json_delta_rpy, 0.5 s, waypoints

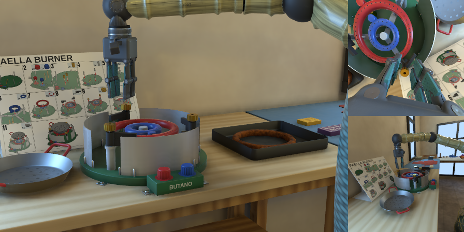R 864 123 161, 0 0 -100, 84 54 0, 33. Base. Camera -290 748 406, 80 -55 -24, -57 -82 0

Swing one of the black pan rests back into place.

{"arm": {"position": {"x": 12.1, "y": 14.3, "z": -53.8}, "rotation": {"roll": -0.1, "pitch": -0.2, "yaw": -13.9}}, "base": {"forward": -0.1, "left": 0.0, "turn_left": 0.0}}
